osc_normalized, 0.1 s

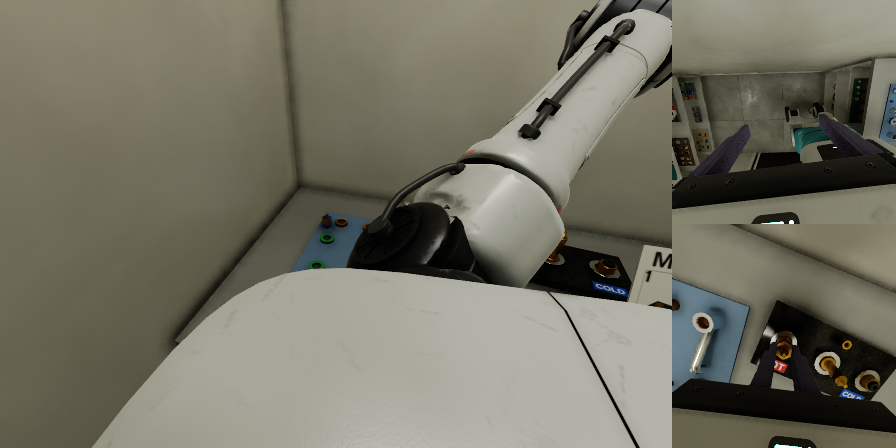R -218 -701 952, 0 0 -100, -100 -7 0, 25. L 316 199 1378, 0 0 -100, 0 -100 0, 128. Base. Head -79 37. Camera 86 -86 1389, 15 -79 -60, -98 -18 0

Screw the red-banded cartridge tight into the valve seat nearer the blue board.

[0.000, 0.000, 0.000, 0.002, -0.007, -0.324, 0.73, 0.000, 0.000, 0.000, 0.000, 0.000, 0.000, -1.00, 0.000, 0.000, 0.000, 0.000, 0.000]
